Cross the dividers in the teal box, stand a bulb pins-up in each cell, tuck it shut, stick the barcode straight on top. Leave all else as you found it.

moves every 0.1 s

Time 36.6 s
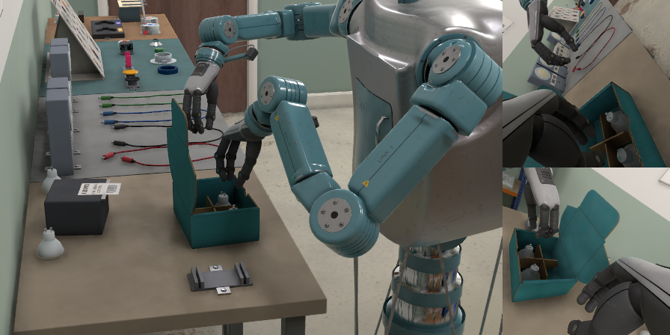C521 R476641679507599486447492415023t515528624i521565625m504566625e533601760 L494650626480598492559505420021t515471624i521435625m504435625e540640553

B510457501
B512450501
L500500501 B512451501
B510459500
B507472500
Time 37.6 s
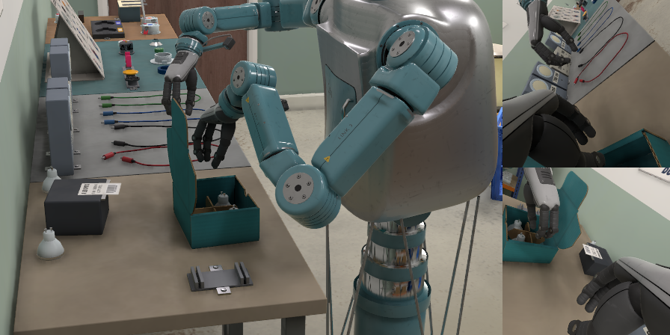C521 R463642705507599486448491415023t515528624i521565625m504566625e520601785 L481650652480598491559505420021t515472624i521435625m504435625e527640579

hold
hold
R495500498500501501500t500495500i500505500m500505500 L501500494t500505500i500495500m500495500
R488501496501502502500 L502500486500499500500i500494500m500494500
R477504490502503503500 L504502473501498500500t500505500
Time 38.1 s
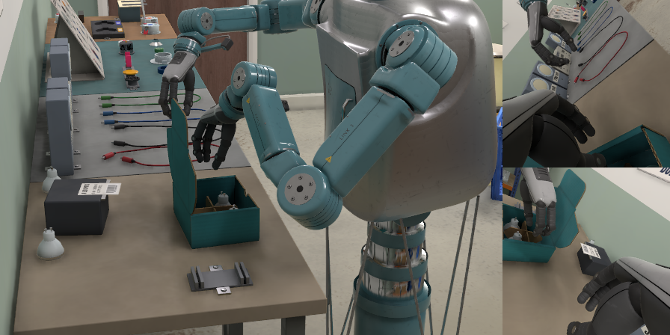C521 R461642705506599486447491416027t515526624i521567625m504568625e518603784 L481650650480598491559505420026t515474624i521433625m504433625e528640576

R467507486503505505500 L507504462501497500500
R459510483504506506500 L508506453501496501500
R455511482504507507500 L510506449501496501500
R453511481504507507500 L511506448501496501500
R453511481504508507500 L511505447501496500500
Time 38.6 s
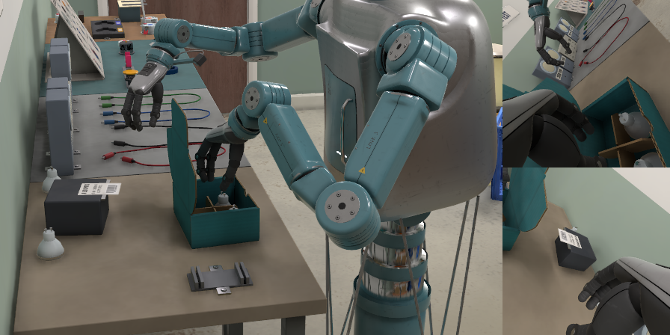C521 R439647696495600492439490421032t514523624i521570625m504570625e505617769 L486653626479598492565508424033t515477624i521429625m504429625e545639556

R453511481504508508500 L511505447501496500500
R453512481504507508500 L512505448500496500500
R453512481504507508500 L513504448500496501500
R452512481504508508500 L512503447501496501500
R452512481504508508500 L508503447501496500500
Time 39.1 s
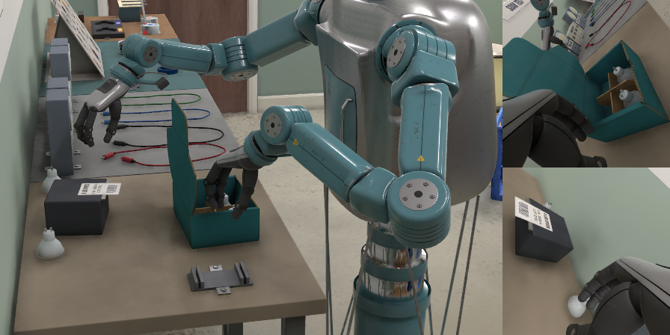C521 R414653686482598500430488429032t514523624i521570625m504570625e492623750 L492655598479597492570510429033t515477624i521429625m504429625e569625535

R453512481504507508500 L501502448501496500500
R457512482504506507500 L484500456501496501500
R462511485504506507500 L468499466501496501500
R472510490503505505500 L454498481501496500500
R482508495501503503500 L448498494501496500500
